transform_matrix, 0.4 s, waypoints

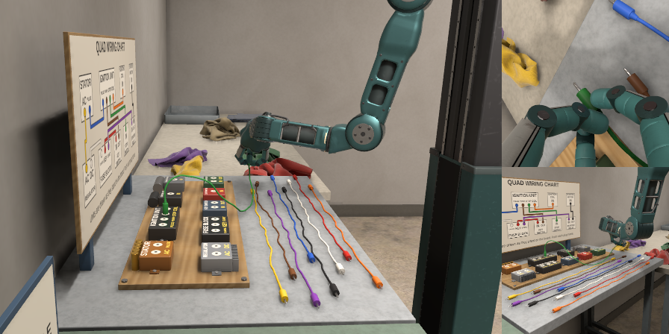R 411 -347 963, 11 -63 -77, 0 77 -64, 10, tips 0 14 133, 13 7 151, -10 6 151. Base. Camera 551 1150 1310, -10 -97 -24, -100 9 3
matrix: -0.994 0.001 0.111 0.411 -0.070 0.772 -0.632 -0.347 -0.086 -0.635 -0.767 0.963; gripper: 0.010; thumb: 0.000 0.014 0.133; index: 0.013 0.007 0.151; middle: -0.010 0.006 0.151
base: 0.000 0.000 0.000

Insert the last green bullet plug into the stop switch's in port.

matrix: -0.890 0.366 0.271 0.444 0.230 0.874 -0.428 -0.282 -0.394 -0.318 -0.862 1.039; gripper: 0.000; index: -0.001 0.001 0.144; middle: 0.004 -0.001 0.142
